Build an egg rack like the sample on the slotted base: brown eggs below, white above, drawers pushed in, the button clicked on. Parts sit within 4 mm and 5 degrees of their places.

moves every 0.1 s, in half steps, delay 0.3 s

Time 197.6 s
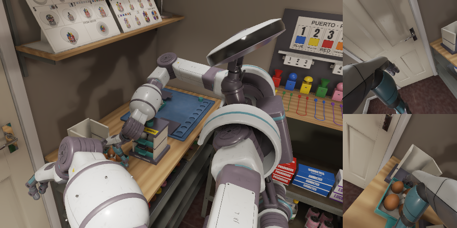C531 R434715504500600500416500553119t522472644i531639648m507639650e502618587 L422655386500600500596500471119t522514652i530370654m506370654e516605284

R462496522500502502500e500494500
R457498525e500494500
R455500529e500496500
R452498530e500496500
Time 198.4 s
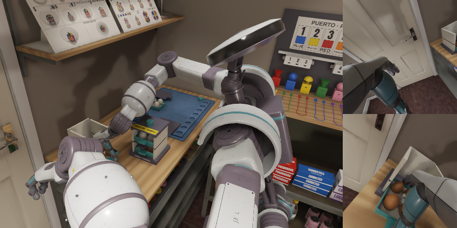C531 R417715515500600500416500554119t522472644i531639648m507639650e502616587 L422655386500600500596500471119t522514652i530370654m506370654e516605284

R483508511t499513504i499474507m499487503
R493506505
hold
hold
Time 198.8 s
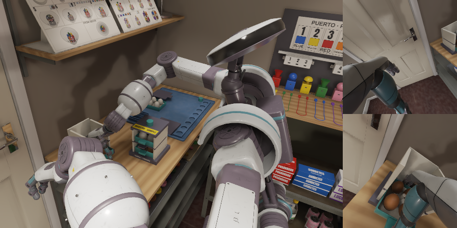C531 R412716518499600500416499554119t523472644i531639648m506639650e502616587 L422655386500600500596500471119t522514652i530370654m506370654e516605284

hold
R500504500t500511504i499481506m500490502
Rt498503501i500494502m500497500
Rt499500500i500501500m500501500
Rt499499499
Rt498499499i500499500m500500499
Rt499499499i500499500m500500499
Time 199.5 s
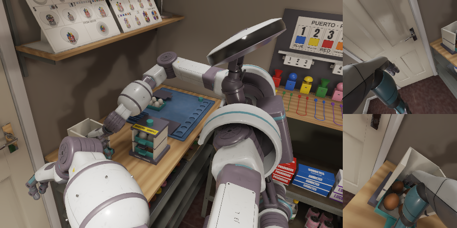C531 R412716518499600500416499554119t523471644i530643647m506641650e502617586 L422655386500600500596500471119t522514652i530370654m506370654e516605284

R500502502t502497498i500501498m500502498
Rt500494495i500508493m500507494
Rt498494495i500509492m500508493
Rt498498498i499505496m500506495
